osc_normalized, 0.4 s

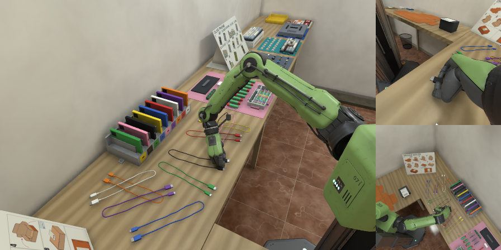R 367 -345 -5, -36 8 -93, 22 98 0, 4, tips 19 32 105, 18 60 107, 6 43 73, -10 40 65. Base. Camera 540 365 789, -2 -78 -63, -100 5 -2

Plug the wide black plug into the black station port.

[-0.004, 0.000, 0.050, 0.006, 0.061, 0.001, 1.00, 0.005, 0.040, -0.015, 0.006, -0.035, -0.021, 0.000, 0.000, -0.023, 0.000, 0.000, -0.015, 0.000, 0.000, 0.000]
